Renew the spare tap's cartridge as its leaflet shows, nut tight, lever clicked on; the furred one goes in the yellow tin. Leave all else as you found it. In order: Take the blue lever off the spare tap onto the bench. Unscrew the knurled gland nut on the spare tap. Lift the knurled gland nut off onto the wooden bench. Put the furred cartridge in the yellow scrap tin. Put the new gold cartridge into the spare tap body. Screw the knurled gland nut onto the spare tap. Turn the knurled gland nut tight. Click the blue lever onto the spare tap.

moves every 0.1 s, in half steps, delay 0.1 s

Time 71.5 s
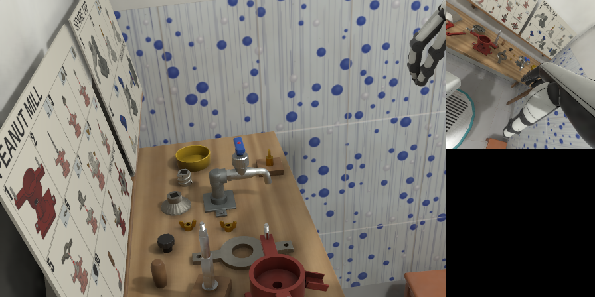C529 R607598477501600500400501508136t521485675i530648677m506649678r482650673l460647646e616518381

hold
B501498505
B503493518
B506486534
B509480549
B511476560
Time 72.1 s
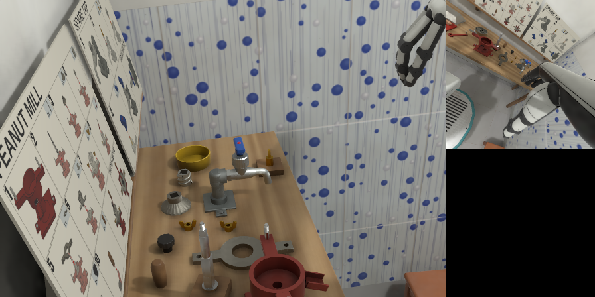C529 R599598479500600500400500501136t521484675i530648677m506649678r482650673l460647646e616518383

R498500502 B512474565
B512474566
B511475563
B509479553
B507485539
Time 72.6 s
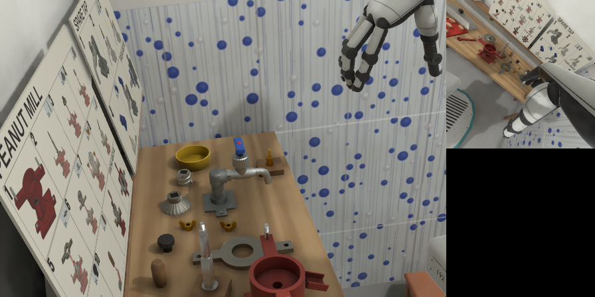C529 R574598482501600500403501477136t521484675i530648677m506649678r482650673l460647646e612518392

B504492521
hold
hold
hold
hold
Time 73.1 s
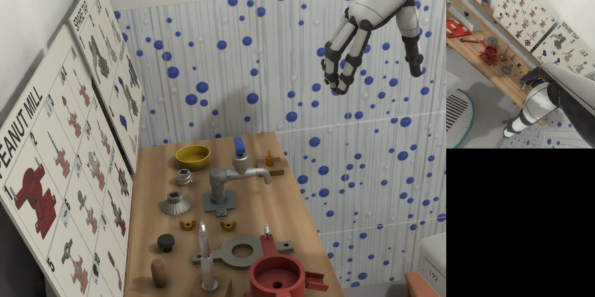C529 R568598482501600500404501472136t521484675i530648677m506649678r482650673l460647646e611518395

hold
hold
Ri501500500r500489502l500498501
Ri502500500m502500500r500447494l502472509
Ri503500500m503500500r502413457l508428497
Rr504428429l510414458
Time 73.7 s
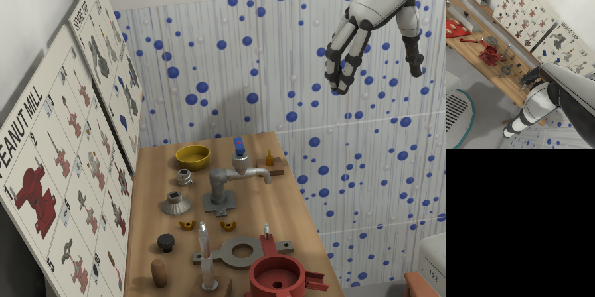C529 R568598482501600500404501472136t521485675i531648677m507649678r482609671l462627653e611518395

Rr502469434l506446433
Rr501496467l502484451
Rl499501478
Rr501500497l501501494
R488500499500512500500t500505501i501492501m500494500l501501496
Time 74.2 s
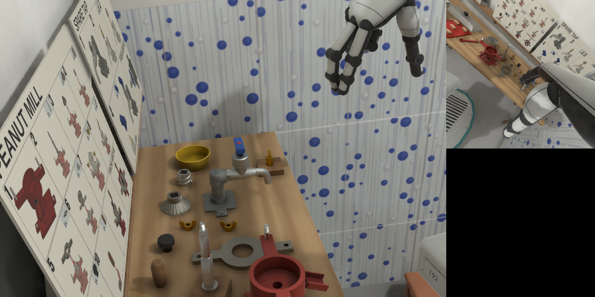C529 R568598482501600500404501472136t521484675i533648677m509649678r485557596l469554588e611518395

R467502501500532500500t500511501i501486501m500489500
R448504503500548500500t500512501i500487500m500488500r500500499
R438504503502556500500t500513500i500489500m500488500
R438504503504558501500t500512500i500488500m500488500
R442502502503556503500t500512500i500488500m500488500
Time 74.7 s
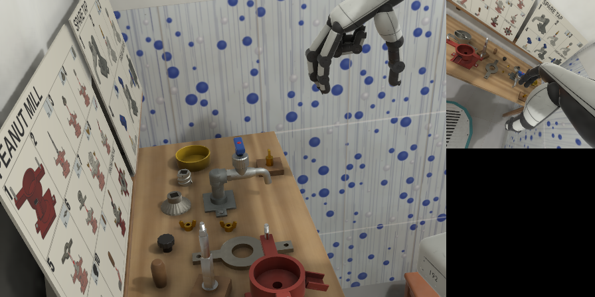C529 R555600483502600499401503514105t522503677i534627678m509631678r486557594l470555585e615520386

R446502503503552503500t500513500i500488500m500488500
R448502503503548503500t500512500i500488500m500488500
R453502502503544503500t500511500i500488500m500488500
R463500502505534503500t500510500i500488500m500488500
R480500500505518503500t500510500i500488500m500488500
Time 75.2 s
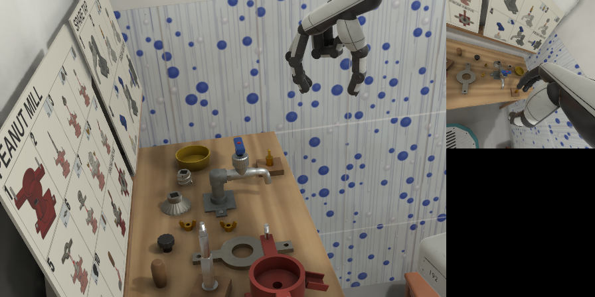C529 R543600484502600498415502552070t522520677i534609678m509613678r486557594l470555585e622521383

Rt500509500i500489500m500488500
R500498500t500509500i500495500m500489500
Rt500509500i500497500m500495500
Rt500502499i500497499
Rt501513497i499491498m500493497r500500497l500501497
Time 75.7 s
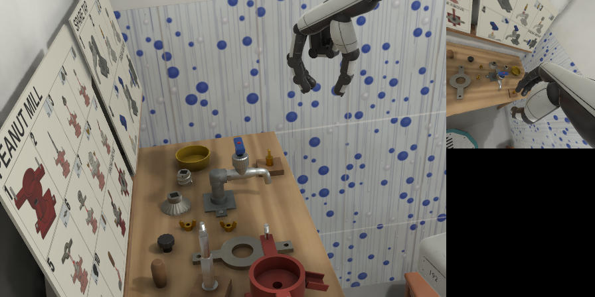C529 R541600484500600500417500556042t522534677i534597678m508598678r486557594l470555585e624522382

Rt500502500i500499500m500498500r499500500l500500499
Rt500510499i500497500m500495499r500500499l501500499
Rt499495501i501504501m500503501r500500502l501500502
Rt499497501
Rl500500501
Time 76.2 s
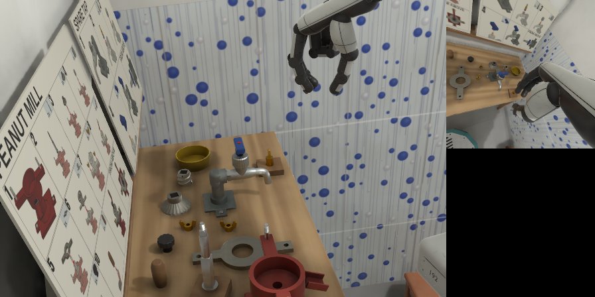C529 R541600484500600501417500556033t522539676i534594678m508594677r486557593l470556584e624522382

hold
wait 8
R475502511500504500500
R448504524500508500500
R422508532500514500500
R413510535500522500500
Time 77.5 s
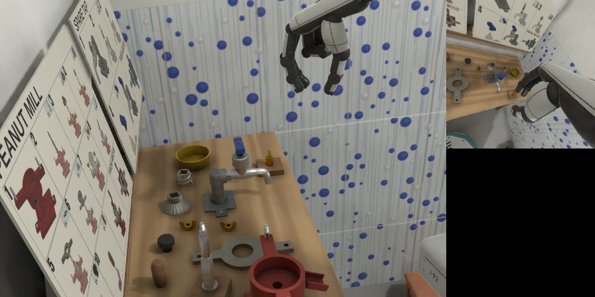C529 R536601486501600500419500558038t521537677i534596678m508596677r486557594l470556585e623520387

R425508525502530500500
R447506511502536502500
R457502501503538503500
R461504500503538503500
R468504497502542500500
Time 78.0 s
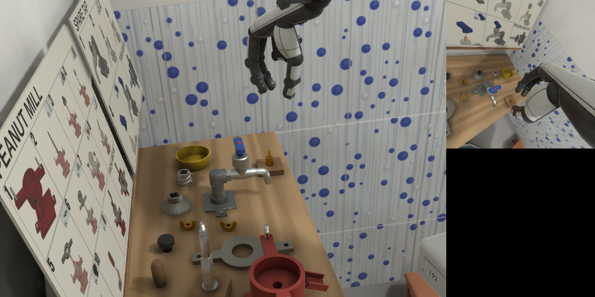C529 R517603492501600500441501581038t521537677i534596678m508596677r486557594l470556585e616517401

R473504492502546500500
R471504492502550500500
R465504491500560500500
R461506490500568498500
R461508490501568496500
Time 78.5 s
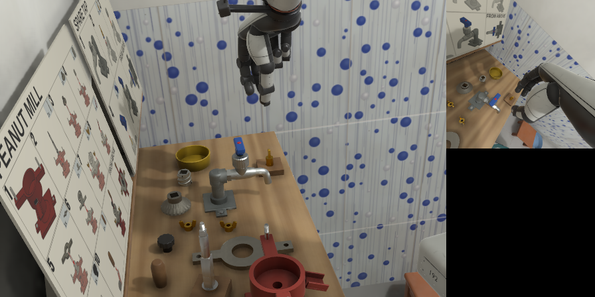C529 R509604490499600500481500598038t521537677i534596678m508596677r486557594l470556585e608517407

R463510490500568498500
R467512491498570498500
R473516490498570498500
R477522493498570498500
R483526494498570498500
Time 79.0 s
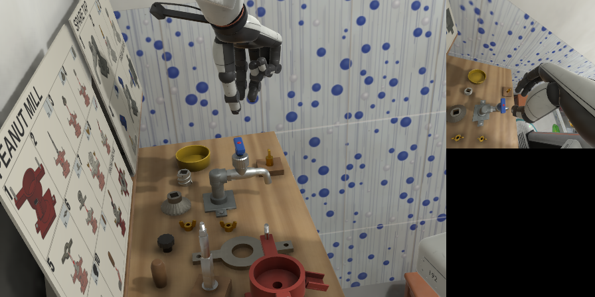C529 R500606488499600501546499589038t521537677i534596678m508596677r486557594l470556585e584521417

R489530496497570497500
R495534497496570499500
R498538498498570500500
R502536498498566500500
R502528498496554499500
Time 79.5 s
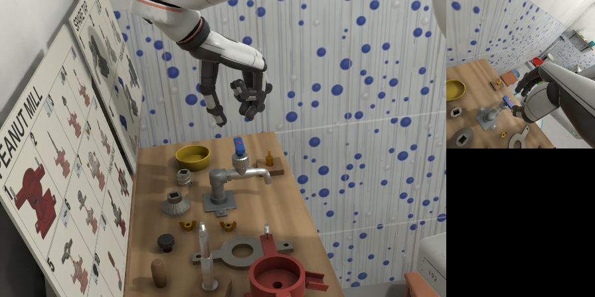C529 R497615487500600502591500542038t521537677i534596678m508596677r486557594l470556585e562533427

R502520498496536499500
R504508499498516502500
R504500499
hold
hold
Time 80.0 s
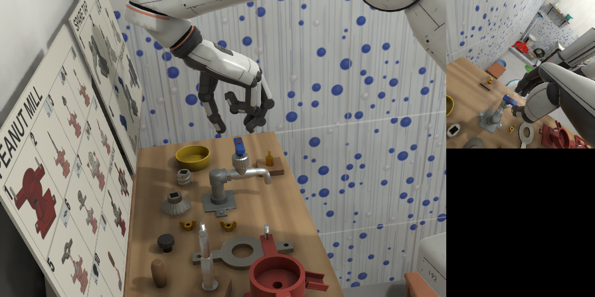C529 R497619487500600501599500514038t521537677i534596678m508596677r486557594l470556585e557538432

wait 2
R503498497
hold
R503496497
hold
R502498498
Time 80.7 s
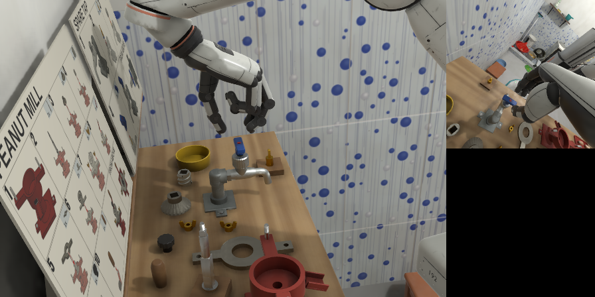C529 R497619487500600500599500514038t521537677i534596678m508596677r486557594l470556585e557538432

hold
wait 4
R505518505500502500500
R506536509
R506546511500502498500
R504542509
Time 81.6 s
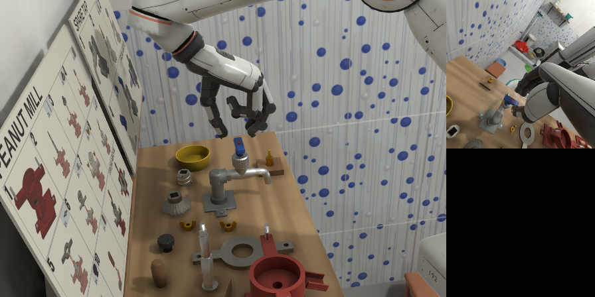C529 R498623488500600500599500513038t521537677i534596678m508596677r486557594l470556585e556539433

R503536505
R504526501
R504514501
hold
R500498498
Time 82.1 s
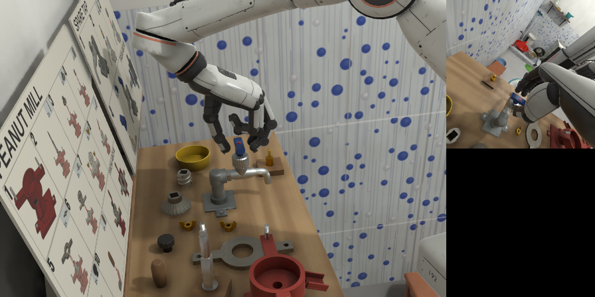C529 R498632489501600500599499513038t521537677i534596678m508596677r486557594l470556585e554541434

hold
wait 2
Rt500506500i500496500m500496500
hold
Rt500505500i500495500m500496500
Rt500504500i500495500m501496500
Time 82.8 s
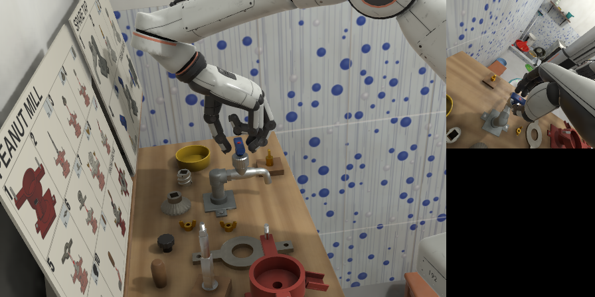C529 R498632489501600500599499513030t521541677i534593678m508593677r486557594l470556585e554541434

Rt500504500i500495500m501496500
Rt500504500i500495500m500496500
Rt500504500i500495500m500496500
Rt500504500i500498500m500496500
R502498498t500504500i499500500m500496501
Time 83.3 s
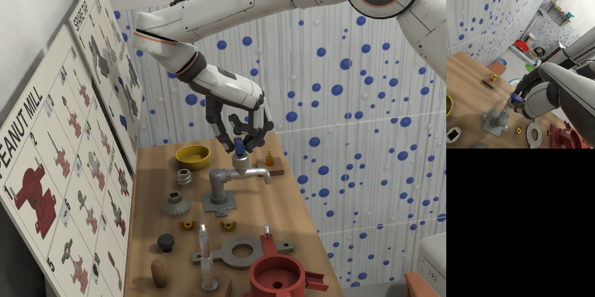C529 R498632489501600500599499513018t521547677i534586678m509587677r486557594l470556585e554541434

Rt500499500m500499501
Rt501514495i498491497m499495497r500500498l500500498
Rt503528490i498484495m499488494r500500496l501500496
Rt504539484i497479493m499483491r500500496
Ri497480493r500500496l501501496
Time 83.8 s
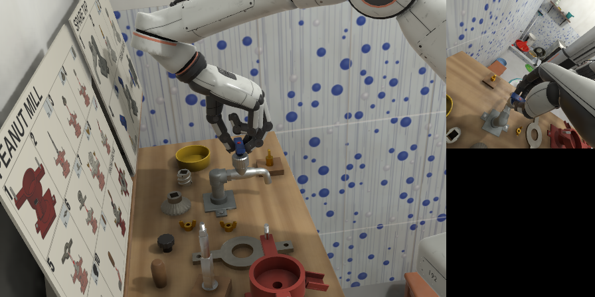C529 R498632489501600500599499513013t522550676i534584678m509584677r486557591l470556582e554541434

R502496498m499483492r500500496l501501496
R502490498r500500496
R502486500r500501496l500501497
R502486498r500501496l500501497
R505480497
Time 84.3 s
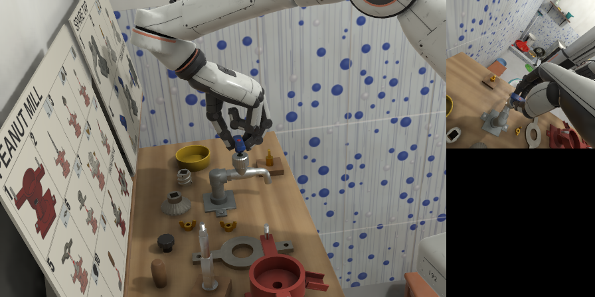C529 R498631489500600500599499513012t521550676i534584678m509584677r486557585l470557577e555541434

R509462496r499501496l500501497
R523476487
R543522470
R558562459r500502499l500501499
R563572456
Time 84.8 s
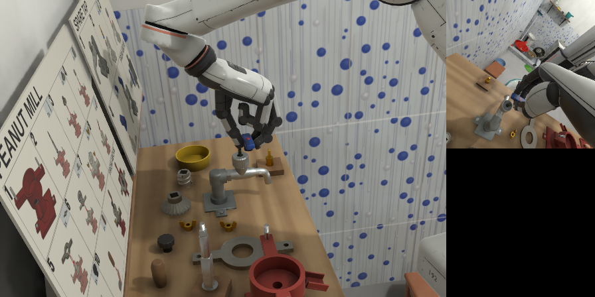C529 R504631485500600500599500513012t521550676i534584678m509584677r486558580l469559573e559537432

R560574460
R550580466r499502499
R536582477
R519580488
R509568494
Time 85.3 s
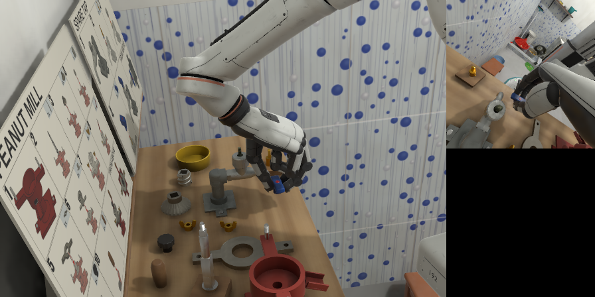C529 R517653477500600501599500513012t521550676i534584678m509584677r485561579l469560572e563533429

R505548497
R502524498
hold
hold
hold
Rt502520494i498490497m499491496
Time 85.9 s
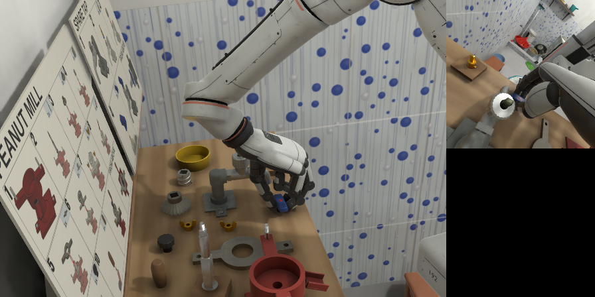C529 R517662477500600500599499513012t521550676i534584678m509584677r485561579l469560572e559536431

Rt501500500i500499500m500499500
Rt500499500i500501500m500501500
Rt500499500i500502500m500502500
Rt500499500i500502500m500502500
Rt500498500i500503500m500502500
Rt500491500i500508500m500508500r500498505l501497503
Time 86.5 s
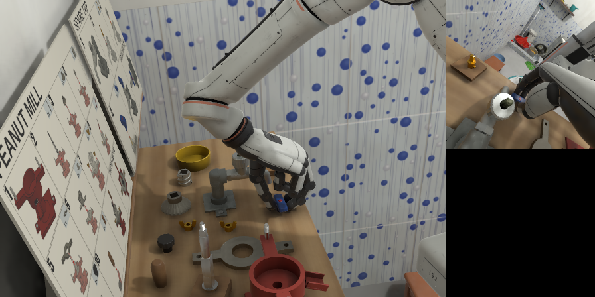C529 R517662477500600500599500513018t521547677i535586678m509587678r485561579l469560572e559536431

Rt500487500i499512500m500513500l500498504
Rt500488500i499511500r500497509l501497508
Rr500499506l501499505
Rr500500505
Rr500500503l501500502
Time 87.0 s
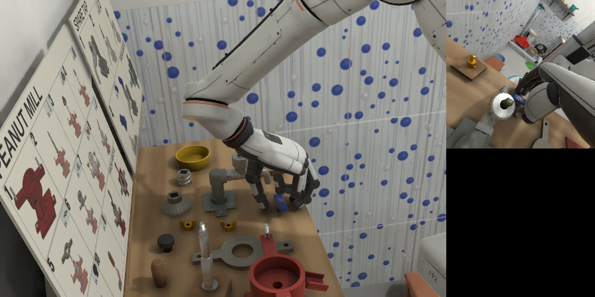C529 R517662477500600500599500513045t521533677i534600678m510600678r486558588l469556580e559536431

Rr500500503l501499503
Rr500500503l500500502
Rr500499502l500500503
R500498500
R500486500
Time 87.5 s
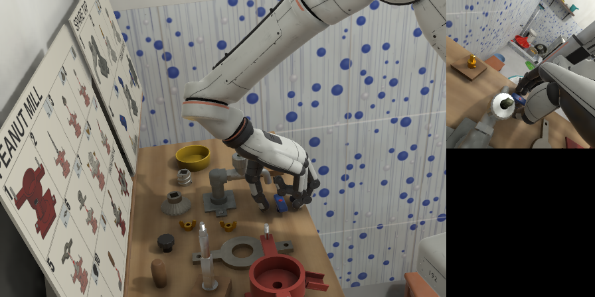C529 R517662477500600500599500513047t521532677i534600678m510600678r486557593l469556584e559536431

R502470498
R502450500
R500438500
R491426506
R481420512
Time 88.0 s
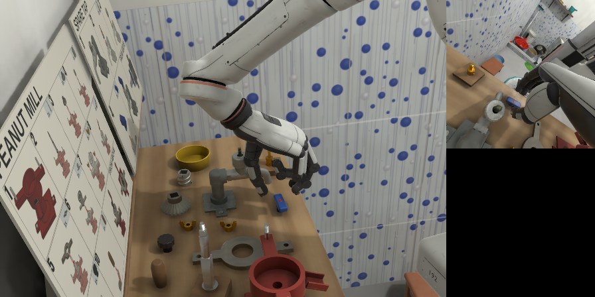C529 R517651477500600500599500513047t521532677i534600678m510600678r486557593l469555585e563533429

R469420522
R454428531
R445438539
R437448544
R445482537
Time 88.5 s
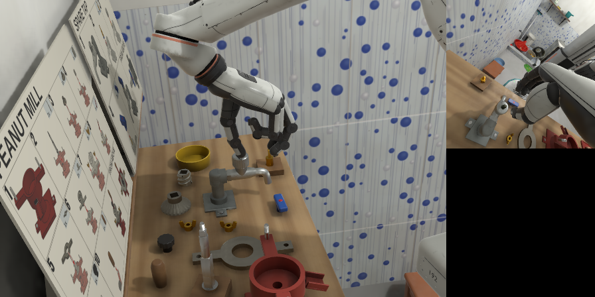C529 R504630486501600500599499513047t521532677i534600678m510600678r486557593l469555585e559536431

R462534525
R481562514
R493556505502500502500
R500534500
hold
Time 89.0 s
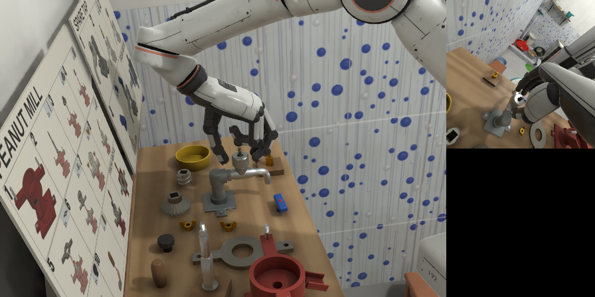C529 R498640489501600500599499512047t521532677i534600678m510600678r486557593l469555585e553543435

hold
hold
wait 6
R502500498500498500500t500506500i500494500m499495500
hold
R502498498500498500500t500506500i500493500m500495500
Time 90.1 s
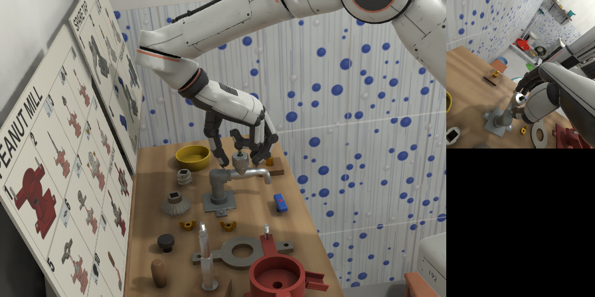C529 R498641489500600500599500513044t521534677i534599678m509599678r486557593l469555585e553543435

R502496500500496500500t500505500i500493500m500495500
Rt500504500i500493500m500495500
R502498498502498500500t500500499i500493500m500495500
R502498498502496502500i500499499m500499500
R502498498500494502500t502516496i499492497m500494497r500500498l501500498
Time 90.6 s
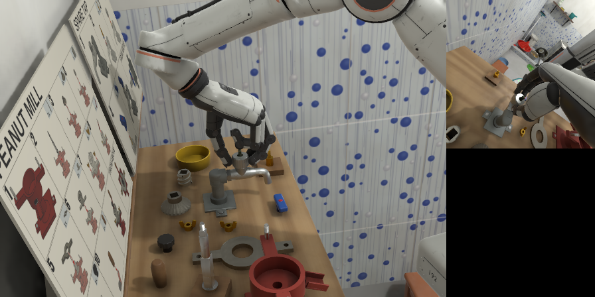C529 R498641489500600501599499516030t521539677i534589679m509591678r486557593l469555585e553543435

R502498498500478500500t503531491i497485495m499488495r500500496l501501496
R502498498500456500500t504541486i497480493m499483493r500500496
R504498499500430500500r500500496l501501496
R504498499502408500500i497480493m500484493r500500496l501501497
R504498499502400500500r500501496l501501497
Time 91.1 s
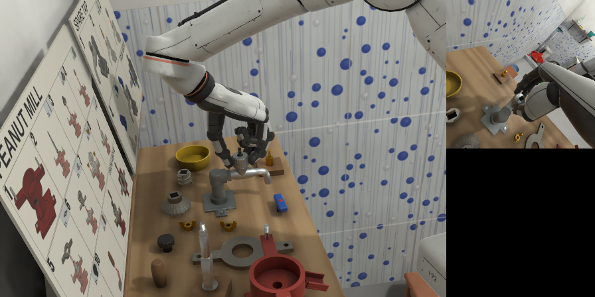C529 R498641489500600500588500547025t522542676i535587678m508589677r486557589l470557580e558537429

R504498499502398500500r500501496l500501497
R504498501502400500500
R506498501502402500500r500501496l500501497
R506498499502420500500
R504498499502444502500t503539485r500501497l500501497
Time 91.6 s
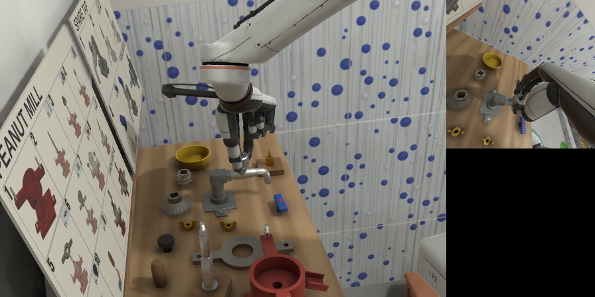C529 R497641489501600500513500599025t522542676i535587678m509589677r486558583l469558576e579523420

R504498501502470502500r499502498
hold
hold
Rt502538486r500502499
hold
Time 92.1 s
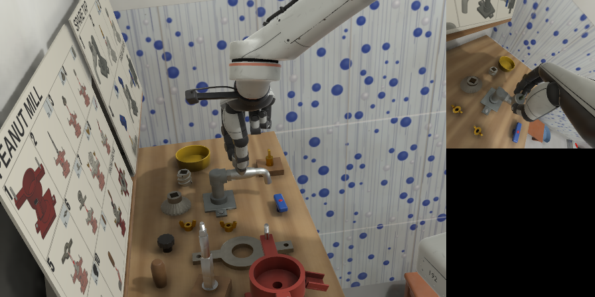C529 R498641489500600500487500599025t523542676i535587678m509589677r486561580l469559573e586521418

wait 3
Rt501531490i496484495m499487495
R503500503498500500500t500512497i498494498m500495498
R503500505494500499500t500499500i500501500m500501500
R505504507490502498500t500499500
R504506511484502499500t500499500i500502500m500502500
R501508515476500497500t500499500i500502500m500503500
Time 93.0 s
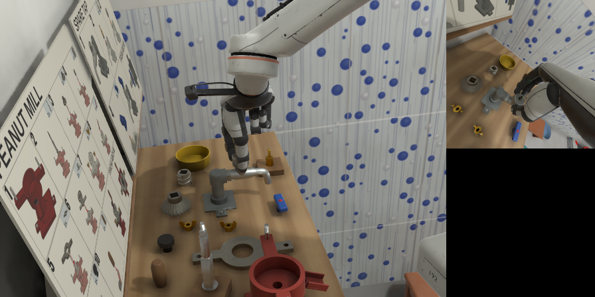C529 R498641489501600495487505599030t523539677i535589678m509590677r486561579l469559573e585521419

R501510516472500496500t500497499i500506500m500505500r500499501l500499501
R499510516472502496500t499493499i500511500m500510500r500497504l501497504
R499510516472502498500t499488499i499515500m500515501r500498504l501496505
R499508516472500498500t499486499i499514499m500514500r500498509l501498507
R499504514480500498500t499490500i499508500m500508500
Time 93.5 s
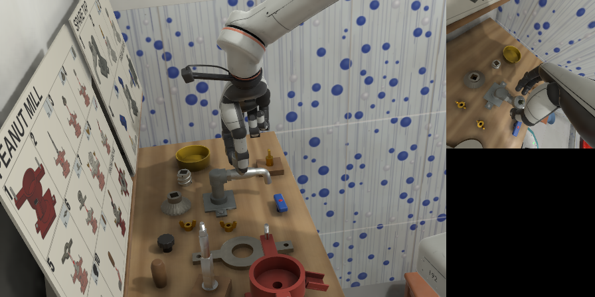C529 R498644492504595470488530595057t522526676i534604678m509605678r486559584l469556577e580524427

R503502515490500500500t500498500r500499504l501500503
R518500522t500503500r500500503l501500502
R529498535t500504501r500500503l501500503
R519496545t499507500r500500503
R499496551t501510500r500500502l500500502
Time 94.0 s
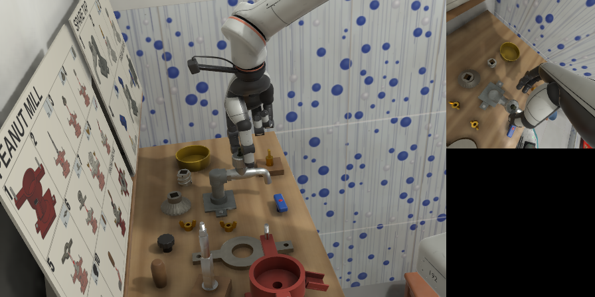C529 R501645498505593463488537592073t519515677i534609678m509610678r486558592l470555583e578526432

R473496539t504512500
R455496521t508511500
R451498491t509506500
R460500467t514501501
R484500452t509495501
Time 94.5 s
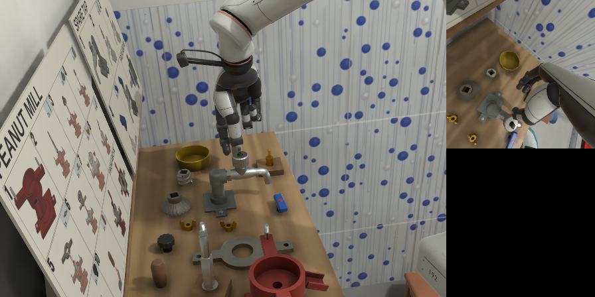C529 R493644503505593463487538592053t522535675i534609678m509610678r486558593l470555585e572531436

R509500449t505490502
R533500460t499487502
R549500482t494487501
R551500511t491491500
R540498535t490499499
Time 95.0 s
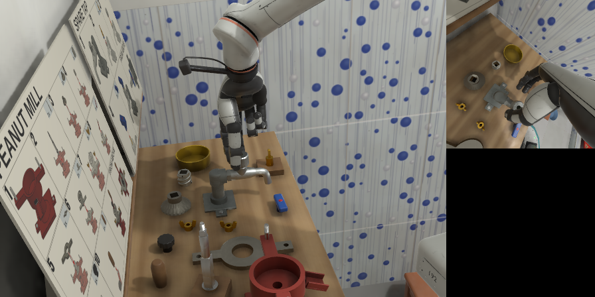C529 R499644496505593463489537592075t530513677i534609678m509610678r486558593l470555585e578526431

R512496548t489507499
R486496548t493513499
R463498531t500515500
R451498508t506513500
R455498480t510508501
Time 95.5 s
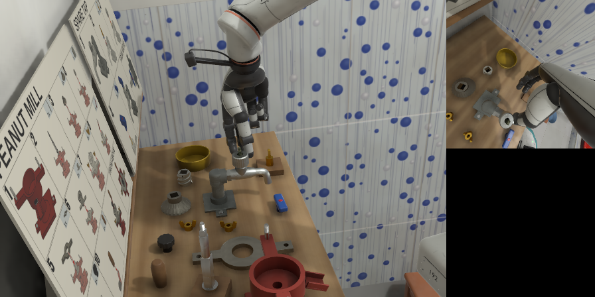C529 R497644505505593463487538592065t508523675i534609678m509610678r486558593l470555585e575529436

R468500458
R493502445t514494502
R522504447t509486502
R544506465t502480503
R553504491t493481502
